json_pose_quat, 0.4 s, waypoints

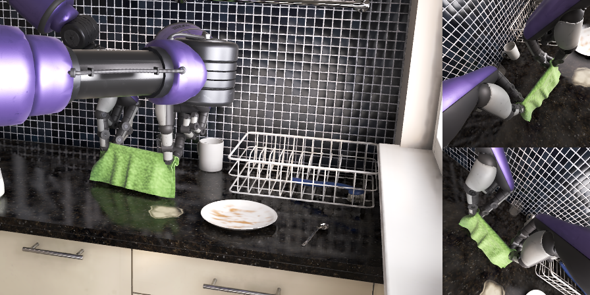R 750 302 118, -10 -6 -99, 66 74 -11, 0, tips 26 67 218, 42 91 220, 10 90 220, -18 75 98, -39 73 89. L 642 479 117, -26 -15 -95, -94 -18 29, 0, tips 25 -65 218, 42 -88 220, 11 -90 219, -17 -75 98, -39 -73 89. Camera -12 -1170 614, 52 81 -27, 85 -53 4
{"right": {"position": [0.750, 0.302, 0.118], "rotation": [0.037, -0.357, -0.932, 0.044], "gripper": 0.000, "thumb": [0.026, 0.067, 0.218], "index": [0.042, 0.091, 0.220], "middle": [0.010, 0.090, 0.220], "ring": [-0.018, 0.075, 0.098], "little": [-0.039, 0.073, 0.089]}, "left": {"position": [0.642, 0.479, 0.117], "rotation": [0.144, 0.766, -0.624, -0.053], "gripper": 0.000, "thumb": [0.025, -0.065, 0.218], "index": [0.042, -0.088, 0.220], "middle": [0.011, -0.090, 0.219], "ring": [-0.017, -0.075, 0.098], "little": [-0.039, -0.073, 0.089]}}

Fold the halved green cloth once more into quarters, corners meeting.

{"right": {"position": [0.782, 0.319, 0.103], "rotation": [0.029, -0.359, -0.932, 0.036], "thumb": [0.029, 0.091, 0.209], "index": [0.039, 0.078, 0.215], "middle": [0.010, 0.078, 0.214], "ring": [-0.018, 0.076, 0.097], "little": [-0.038, 0.073, 0.089]}, "left": {"position": [0.673, 0.499, 0.101], "rotation": [0.173, 0.764, -0.619, -0.061], "thumb": [0.028, -0.091, 0.210], "index": [0.038, -0.076, 0.216], "middle": [0.010, -0.080, 0.213], "little": [-0.038, -0.073, 0.089]}}
